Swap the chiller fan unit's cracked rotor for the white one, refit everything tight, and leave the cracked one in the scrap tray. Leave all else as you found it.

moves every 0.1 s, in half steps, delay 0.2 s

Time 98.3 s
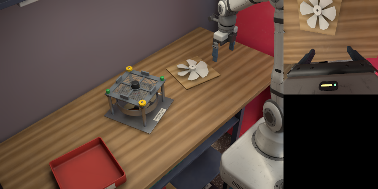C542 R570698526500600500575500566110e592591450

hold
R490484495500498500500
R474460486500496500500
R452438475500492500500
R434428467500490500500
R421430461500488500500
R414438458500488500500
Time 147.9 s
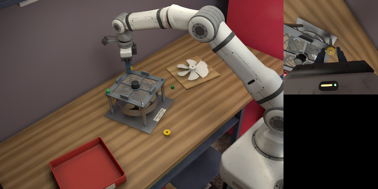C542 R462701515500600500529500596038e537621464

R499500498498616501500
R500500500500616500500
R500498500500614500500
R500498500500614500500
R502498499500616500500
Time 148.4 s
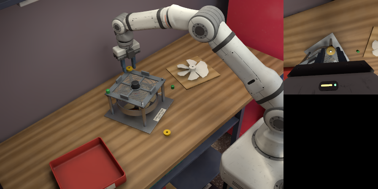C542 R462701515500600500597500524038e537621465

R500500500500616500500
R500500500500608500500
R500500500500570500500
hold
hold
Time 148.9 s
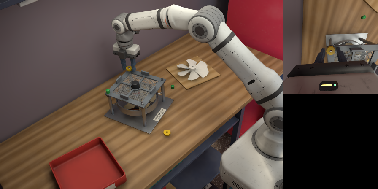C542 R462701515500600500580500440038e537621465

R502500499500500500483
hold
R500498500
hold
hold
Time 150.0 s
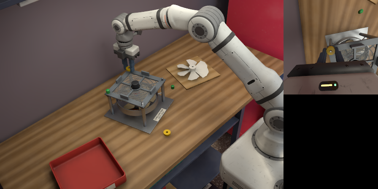C542 R462701515500600500589500454027e537621464

R500498500500384500500
R500498500500384500500
R500498500500384500500
R500498500500384500500
R500498500500384500500
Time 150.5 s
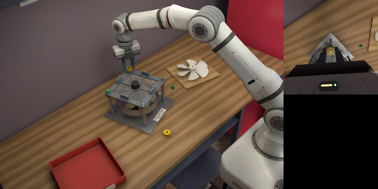C542 R462701515500600500585500553027e537621465

R500498500500386500500
R499498498500386500500
R499498498500384500500
R499498498500384500500
R499498498500384500500
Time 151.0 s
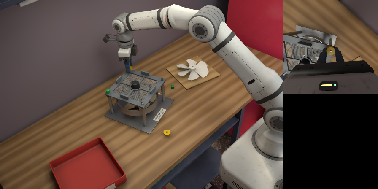C542 R462701515500600500487500599027e537621465

R499498498500384500500
R499498498501384502500
R499498498501384502500
R499498498501384502500
R499498498501384502500
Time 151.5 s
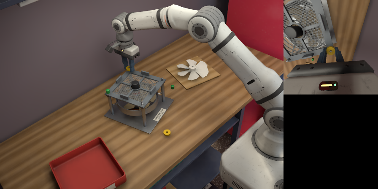C542 R462701515500600500413500549027e537622465

R499498498501386502500
R499498498501386502500
R501498497501392502500
R501498497501430502500
R501498497501472502500
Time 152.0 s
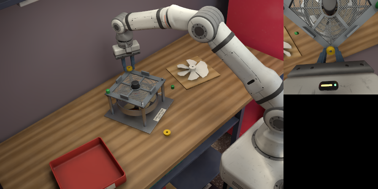C542 R462701515501600500413501450027e537622465

hold
hold
R501498497498502501511
hold
hold
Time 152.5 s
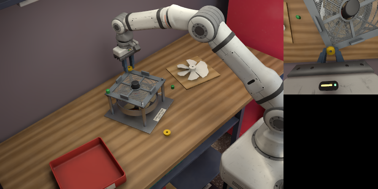C542 R462701515500600501426501433027e537621465

R500500500500500500500
R500500500500508500500
R500500500500546500500
R500500500500588500500
R500500500500610500500
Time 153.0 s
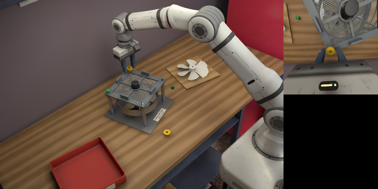C542 R462700515500600500418500443038e537621465

R500500500500614500500
R502498499500616500500
R502498499500616500500
R500500500500616500500
R500500500500616500500
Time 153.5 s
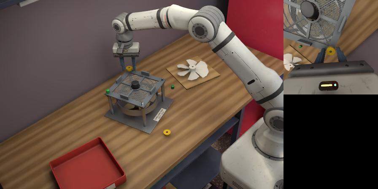C542 R462700515500600500405500530038e538621464

R500500500500614500500
R500500500500614500500
R500500500500616500500
R500500500498616501500
R502498499498616501500
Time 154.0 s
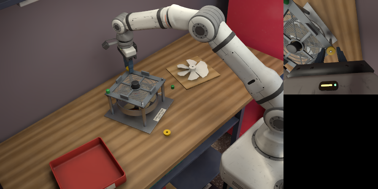C542 R462701515500600500477500597038e537621464

R502498499500614500500
R500500500499614498500
R499500498500616500500
R500500500500616500500
R502498499500614500500
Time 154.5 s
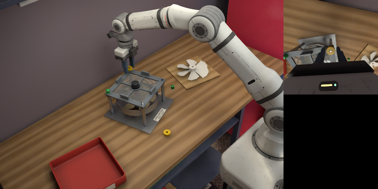C542 R462701515500600500579500561038e537621465

R500500500498614501500
R500500500500616500500
R500498500500616500500
R500498500500608500500
R500500500500570500500
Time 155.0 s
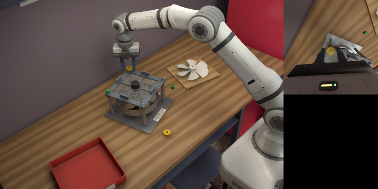C542 R462700515500600500593500463038e537621465

hold
R499500498500504500500
R500498500500500500483
hold
hold
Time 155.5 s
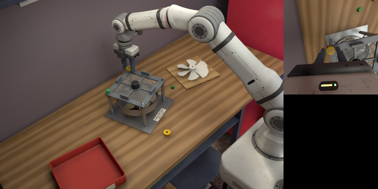C542 R462700515500600500577500436038e537621465

R502500499
hold
hold
R500500500500492500492
R500500500500454500500
R500500500500412500500
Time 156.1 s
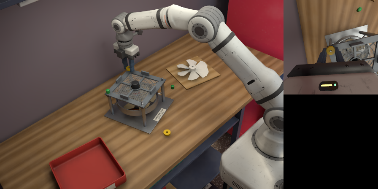C542 R462700515501600500577500437028e537622465

R500500500500390500500
R500500500500384500500
R500500500500384500500
R500500500500384500500
R500500500500384500500
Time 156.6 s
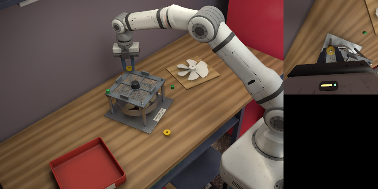C542 R462700515501600500597499525028e537621465

R500500500500384500500
R500500500500386500500
R500500500500386500500
R499500498500384500500
R499500498500384500500
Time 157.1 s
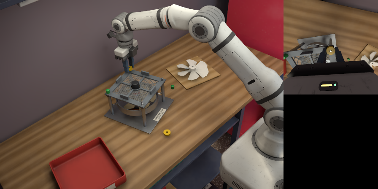C542 R462700515500600500538500592028e537621464

R499500498500384500500
R499500498500384500500
R499500498500384500500
R499500498500386500500
R499500498500386500500
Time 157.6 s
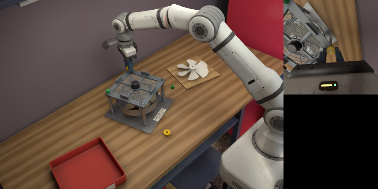C542 R462700515500600500439500580028e537621464

R499500498500384500500
R499500498500384500500
R499500498500384500500
R501500497500384500500
R501500497500392500500
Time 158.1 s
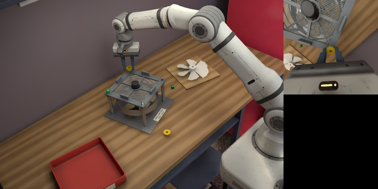C542 R462700515500600500402500478028e537621465

R501500497500430500500
hold
hold
hold
R501500497500500500510
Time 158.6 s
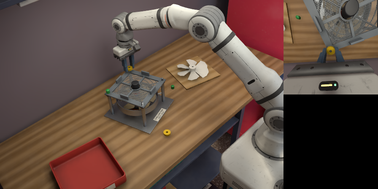C542 R462700515500600500426500433028e538621464

hold
hold
hold
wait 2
R500500500500526500500
R500500500500570500500
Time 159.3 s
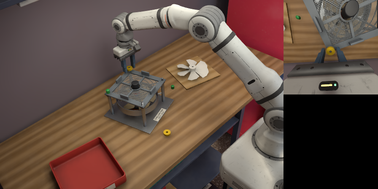C542 R462700515500600500426500433038e538621464

R500500500500602500500
R500498500500614500500
R500498500500616500500
R500500500498614501500
R500500500498614501500
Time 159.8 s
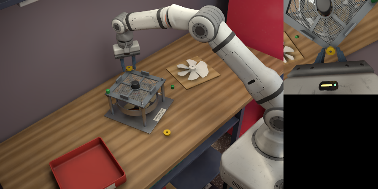C542 R462700515500600500400500500038e537621464

R502500499500616500500
R502500499499616498500
R500500500499616498500
R500500500500616500500
R500498500500614500500
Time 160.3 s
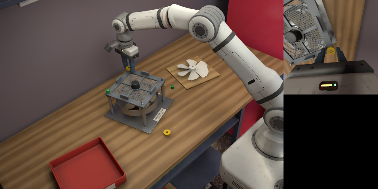C542 R462700515500600500458500591038e537621465

R502498499500614500500
R500500500500616500500
R500500500500616500500
R499498498500614500500
R500500500500614500500
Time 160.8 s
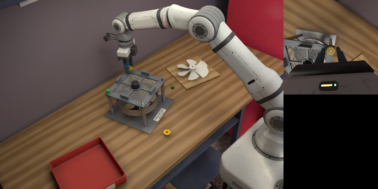C542 R462700515500600500557500582038e537621464

R500500500500616500500
R500500500500616500500
R502498499500616500500
R500500500500614500500
R500500500500614500500
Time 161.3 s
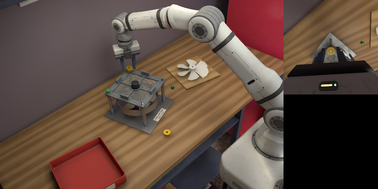C542 R462700515501600500600499493038e537621464

R500500500500590500500
R500498500501548502500
hold
hold
R502500499500498500483
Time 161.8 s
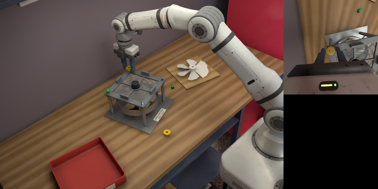C542 R462700515500600500577500436038e537621464

hold
hold
hold
hold
hold
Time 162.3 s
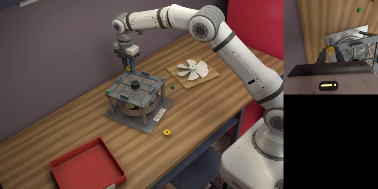C542 R462700515500600500577500437029e538621464

R499500498499476498500
R499500498499432498490
R499498498500398500500
R499498498500386500500
R499498498500384500500
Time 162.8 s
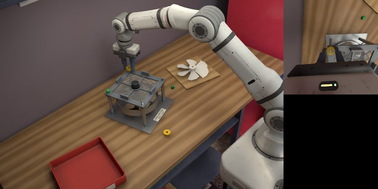C542 R462700515500600500599500483028e538621464

R499498498500384500500
R499498498500384500500
R499496498500384500500
R499496498500386500500
R499496498500386500500
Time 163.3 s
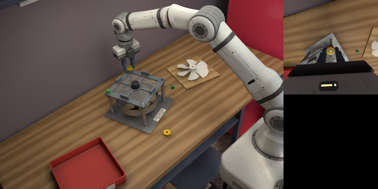C542 R462700515500600500572500570028e538621465

R499496498500384500500
R499496498500384500500
R499494498500384500500
R499494498500384500500
R499494498501384502500
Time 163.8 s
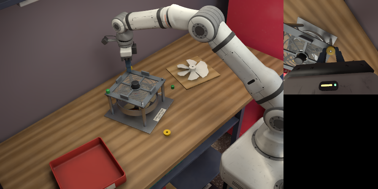C542 R462700515500600500477500597028e537621465

R499494498501384502500
R499494498500386500500
R499494498501386502500
R499492498501384502500
R499492498500384500500
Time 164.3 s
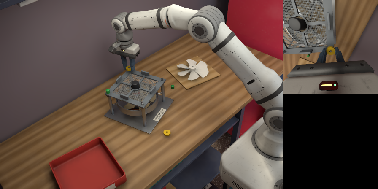C542 R462700515500600500405500530028e537621465

R499492498501384502500
R499492498501384502500
R502498499500410500500
R500500500500454500500
hold
